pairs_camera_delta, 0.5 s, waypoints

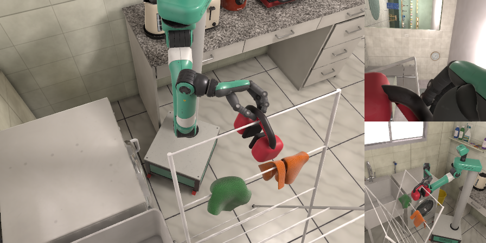R 262 -33 1004, 63 78 -3, 78 -63 -1, 16, tips 21 38 153, 34 73 154, 8 77 154. Camera 2288, 0 -56 -83

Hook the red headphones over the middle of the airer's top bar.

position x=+0 y=+1 z=+0 rotation rx=+0.2 ry=-0.1 rz=+0.1 grip=+3 thumb thumb_x=+0 thumb_y=-2 thumb_z=+0 index index_x=+0 index_y=+2 index_z=+0 middle middle_x=+0 middle_y=+1 middle_z=+0
